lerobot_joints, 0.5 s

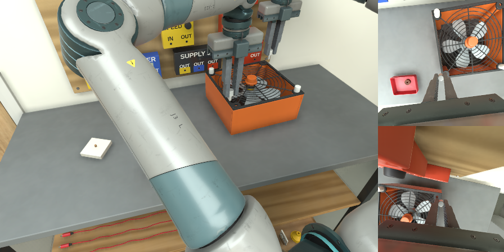R joints 118 11 -110 50 -62 94 -147, 757 -117 153, 6 1 -100, 5 -100 0, 16. L joints 131 26 -109 98 -55 87 -113, 556 113 153, 1 1 -100, 4 -100 -1, 16. Torso joints 466. Base. Camera 3 355 546, 74 -15 -66, -24 -97 -5
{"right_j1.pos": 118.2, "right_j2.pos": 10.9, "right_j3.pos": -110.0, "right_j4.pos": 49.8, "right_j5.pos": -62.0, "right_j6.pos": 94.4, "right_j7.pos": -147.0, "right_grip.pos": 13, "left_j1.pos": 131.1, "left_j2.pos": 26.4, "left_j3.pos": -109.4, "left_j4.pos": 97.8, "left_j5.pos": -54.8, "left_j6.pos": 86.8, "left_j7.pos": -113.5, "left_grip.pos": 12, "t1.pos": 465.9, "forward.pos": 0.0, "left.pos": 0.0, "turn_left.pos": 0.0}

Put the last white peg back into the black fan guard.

{"right_j1.pos": 117.6, "right_j2.pos": 8.3, "right_j3.pos": -109.9, "right_j4.pos": 46.7, "right_j5.pos": -62.2, "right_j6.pos": 94.5, "right_j7.pos": -147.4, "right_grip.pos": 0, "left_j1.pos": 131.1, "left_j2.pos": 24.9, "left_j3.pos": -109.0, "left_j4.pos": 98.5, "left_j5.pos": -54.2, "left_j6.pos": 85.7, "left_j7.pos": -111.5, "left_grip.pos": 0, "t1.pos": 466.1, "forward.pos": -0.1, "left.pos": 0.0, "turn_left.pos": 0.0}
